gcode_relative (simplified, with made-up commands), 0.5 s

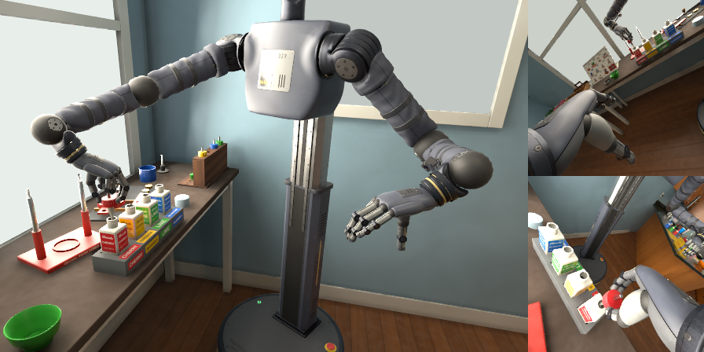R 555 -202 989, -3 -2 -100, -83 55 1, 31, tips 15 24 124, 23 69 125, 7 70 125, -10 43 56, -22 42 51. L 291 431 1014, 18 -19 -97, -65 72 -26, 96, tips 15 12 123, 21 -106 124, 4 -106 125, -13 -107 122, -28 -104 102. Base. Camera 920 651 1362, -72 -61 -33, -66 75 4

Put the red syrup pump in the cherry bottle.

T1 G91 G1 X0.3 Y0.1 Z-29.5 A0.0 B0.0 C0.0 S15.5
